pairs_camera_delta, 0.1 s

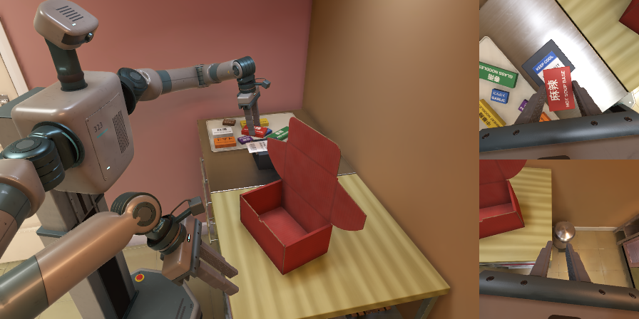R -19 255 680, 63 63 46, 4 56 -83, 30. L 63 -129 1341, 18 84 51, -36 54 -76, 58. Base. Camera 1745, -2 -83 -56

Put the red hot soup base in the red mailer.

R: position x=+0 y=+0 z=+0 | L: position x=-28 y=+38 z=-59 rotation rx=-0.4 ry=+5.0 rz=+3.4 grip=-3 | base forward=+0 left=+0 turn_left=+0.0
